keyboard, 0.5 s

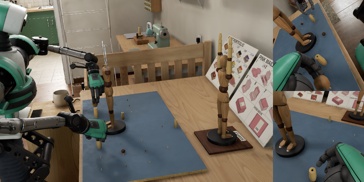R -205 598 1088, -20 82 54, 94 0 33, 21, tips 15 22 124, 16 71 125, 6 43 74, -10 40 66, -21 39 60. L -262 605 1481, -6 100 -2, -33 0 94, 25, tips 15 -27 124, 23 -66 125, 5 -67 125, -10 -41 57, -21 -41 52. Base. Camera 679, -3 36 93, 100 7 0

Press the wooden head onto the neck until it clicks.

L> a7 r99 s40 q6 x15 ring -1 -2 -2 little 0 -1 -1
